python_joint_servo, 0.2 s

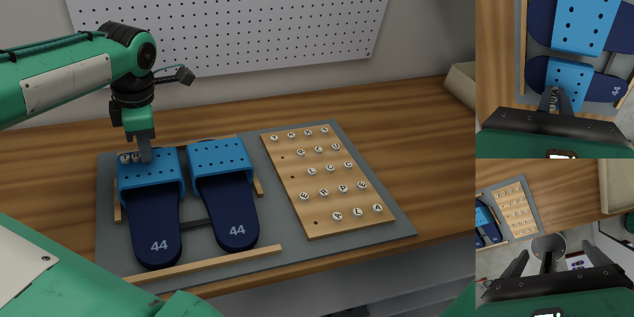R joints 124 42 -90 105 -60 105 -113, 490 -184 399, 0 0 -100, 0 -100 0, 110. L joints 102 59 -110 96 95 -79 -49, 601 387 95, 0 0 -100, -100 -10 0, 15. Torso joints 595. Camera 75 304 565, 71 -13 -69, -15 -99 3
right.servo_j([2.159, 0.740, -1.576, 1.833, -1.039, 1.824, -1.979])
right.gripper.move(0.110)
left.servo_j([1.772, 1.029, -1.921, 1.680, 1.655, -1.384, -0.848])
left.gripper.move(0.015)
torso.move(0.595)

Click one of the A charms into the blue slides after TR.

right.servo_j([2.159, 0.741, -1.576, 1.836, -1.039, 1.824, -1.978])
left.servo_j([1.774, 1.029, -1.919, 1.681, 1.657, -1.387, -0.848])
left.gripper.move(0.000)
